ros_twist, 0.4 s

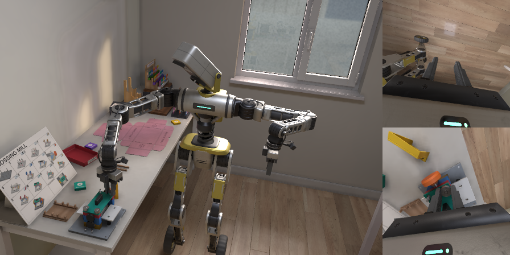R 575 -315 113, 1 0 -100, 26 97 0, 23. L 330 369 229, 0 -2 -100, 100 0 0, 40. Base. Camera 1707 286 1072, -88 -19 -44, -24 97 6

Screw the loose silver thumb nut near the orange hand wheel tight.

right_twist: {linear: {x: -0.001, y: 0.000, z: -0.001}, angular: {x: 0.03, y: 0.00, z: -2.06}}
right_gripper: {position: 0.013}
left_twist: {linear: {x: 0.000, y: 0.000, z: 0.000}, angular: {x: 0.00, y: 0.00, z: 0.00}}
left_gripper: {position: 0.040}
cmd_vel: {linear: {x: 0.000, y: 0.000}, angular: {z: 0.000}}
